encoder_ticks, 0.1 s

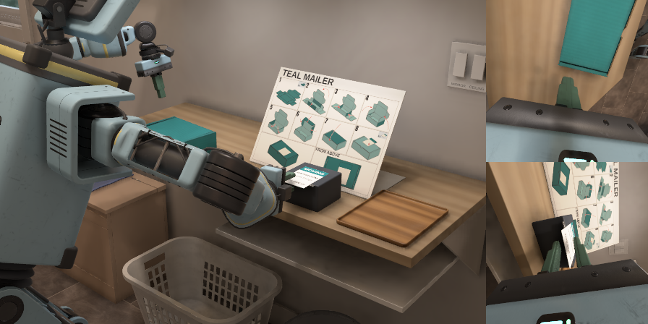R joints 109 86 -119 124 -53 -33 40, 514 -358 78, 94 28 -18, 17 5 98, 26. L joints 116 46 -79 73 95 -89 -64, 618 324 146, 9 -21 -97, -100 0 -9, 0. Torso joints 406. Base. Camera -548 -1352 738, 62 68 -38, 73 -68 -2
3286,3021,693,3460,1444,1675,2501,26,3365,2577,1145,2874,3131,1030,1317,0,406,0,0,2048

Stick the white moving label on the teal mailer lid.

3285,3021,693,3460,1444,1675,2501,0,3365,2576,1145,2873,3131,1030,1316,0,406,0,0,2048
